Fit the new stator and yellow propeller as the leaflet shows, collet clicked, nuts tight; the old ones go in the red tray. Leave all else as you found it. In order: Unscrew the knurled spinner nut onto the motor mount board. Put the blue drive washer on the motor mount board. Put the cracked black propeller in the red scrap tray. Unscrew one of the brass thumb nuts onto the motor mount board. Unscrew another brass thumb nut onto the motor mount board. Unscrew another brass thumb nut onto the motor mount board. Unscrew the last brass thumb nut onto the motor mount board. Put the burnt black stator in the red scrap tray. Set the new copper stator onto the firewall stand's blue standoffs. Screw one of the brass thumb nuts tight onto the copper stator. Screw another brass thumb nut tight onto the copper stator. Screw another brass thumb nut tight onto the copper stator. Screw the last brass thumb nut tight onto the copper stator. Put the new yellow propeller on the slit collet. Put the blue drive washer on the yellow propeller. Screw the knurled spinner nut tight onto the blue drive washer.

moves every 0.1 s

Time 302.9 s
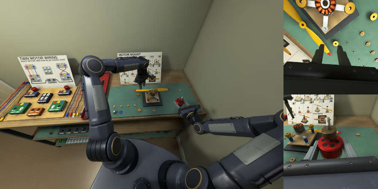C551 R568649354474526593596500527057e609564275 L500650390500600501437501423034e445566340 E520552

L474528499499462500500
L481534499500461500500
L488534499500463500500
L494528499500470500500
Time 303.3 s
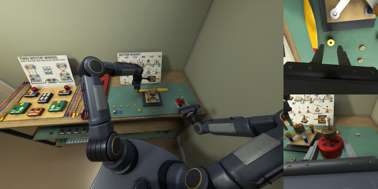C551 R568649354474526593596500527057e609564275 L492664390500600500489500401034e443568341 E520552

L497519499500480500500
L499508499
hold
L500499499500500500500
hold
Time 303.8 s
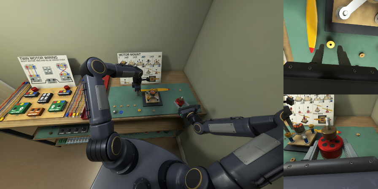C551 R568649354474526593596500527057e609564275 L491669390500600500507500400034e445569342 E520552

L500503499
L500511499
L500516499e500511507
L500516499e500512507
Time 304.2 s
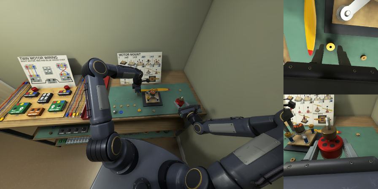C551 R568649354474526593596500527057e609564275 L491674390500600500507500400034e445571344 E520552

L500512499
hold
hold
L499499499500500500466
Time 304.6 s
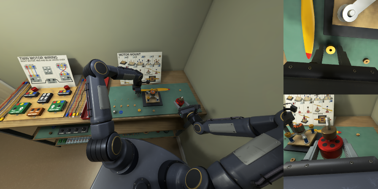C551 R568648354474526593596500527057e609563275 L491677390500600500507500400034e445573345 E520552

hold
hold
L500499499
hold
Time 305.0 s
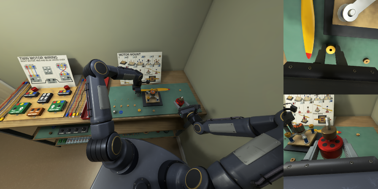C551 R568648354474526593596500527057e609563275 L491677390500600500507500400023e445573345 E520552

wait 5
L501499499
hold
hold
hold
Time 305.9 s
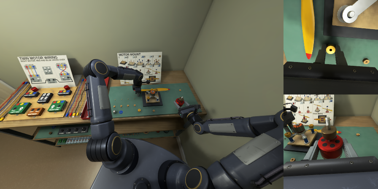C551 R568648354474526593596500527057e609563275 L491677390500600500507500400023e445573345 E520552

L499489499
L500480499501497500500
L501476499501486500500
L502476498500473500500
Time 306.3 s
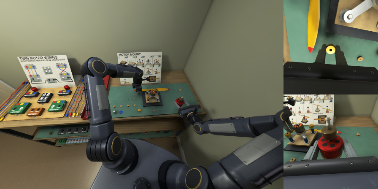C551 R568648354474526593596500527057e609563275 L492669390500600500522500403023e445569342 E520552

L505472497499460500500
L509467495500450500500
L514467492500446500500
L519469489500444500500
